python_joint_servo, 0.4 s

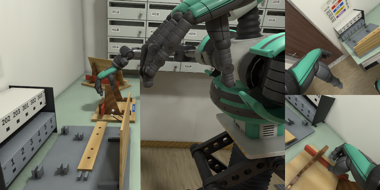R joints 75 73 -64 107 68 -58 26, 564 -306 102, -1 1 -100, 98 19 -1, 23, tips 15 28 124, 21 65 125, 4 66 126, -13 66 121, -28 68 110. L joints 104 108 -41 134 108 -94 32, 315 344 355, -1 0 -100, -100 -1 1, 96, tips 15 12 123, 21 -106 124, 4 -106 125, -13 -107 122, -28 -104 102. Torso joints 179. Base. Camera 382 631 423, 0 -95 -32, -100 -2 5
right.servo_j([1.308, 1.273, -1.124, 1.871, 1.190, -1.015, 0.451])
right.gripper.move(0.023)
right.move_thumb(0.015, 0.028, 0.124)
right.move_index(0.021, 0.065, 0.125)
right.move_middle(0.004, 0.066, 0.126)
right.move_ring(-0.013, 0.066, 0.121)
right.move_little(-0.028, 0.068, 0.110)
left.servo_j([1.812, 1.891, -0.710, 2.347, 1.891, -1.640, 0.554])
left.gripper.move(0.096)
left.move_thumb(0.015, 0.012, 0.123)
left.move_index(0.021, -0.106, 0.124)
left.move_middle(0.004, -0.106, 0.125)
left.move_ring(-0.013, -0.107, 0.122)
left.move_little(-0.028, -0.104, 0.102)
torso.move(0.179)
base.move(0.000, 0.000, 0.000)

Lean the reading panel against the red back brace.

right.servo_j([1.366, 1.269, -1.074, 1.901, 1.233, -1.120, 0.457])
right.gripper.move(0.026)
right.move_thumb(0.014, 0.027, 0.124)
right.move_index(0.021, 0.067, 0.126)
right.move_middle(0.004, 0.068, 0.126)
right.move_ring(-0.013, 0.068, 0.121)
right.move_little(-0.028, 0.070, 0.110)
left.servo_j([1.813, 1.893, -0.711, 2.347, 1.891, -1.639, 0.553])
